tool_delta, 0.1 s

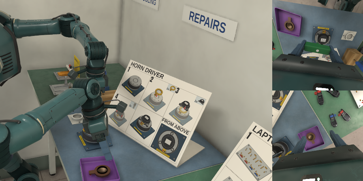R -38 560 768, 34 94 -1, 9 -4 -99, 80. L -109 526 979, 0 100 0, -33 0 94, 75. Base. Camera 707, 4 42 91, 100 -9 0

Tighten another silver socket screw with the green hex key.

R500500499 L501500499500500445490 B500500500
